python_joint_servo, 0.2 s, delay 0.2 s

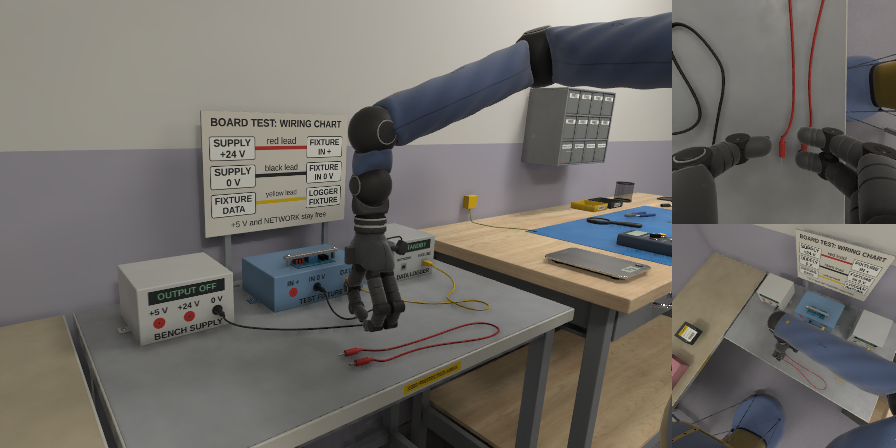R joints 98 35 -115 113 -67 3 5, 656 -146 55, -8 4 -100, -94 33 9, 28, tips 0 -26 158, 15 24 160, -15 25 160. Torso joints 765. Base. Camera 146 471 437, 68 -69 -23, -71 -71 3
arm.servo_j([1.715, 0.617, -2.014, 1.976, -1.176, 0.048, 0.092])
arm.gripper.move(0.028)
arm.move_thumb(0.000, -0.026, 0.158)
arm.move_index(0.015, 0.024, 0.160)
arm.move_middle(-0.015, 0.025, 0.160)
torso.move(0.765)
base.move(0.000, 0.000, 0.000)

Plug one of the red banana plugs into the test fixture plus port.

arm.servo_j([1.702, 0.606, -2.016, 1.966, -1.175, 0.058, 0.074])
arm.move_index(0.015, 0.025, 0.160)
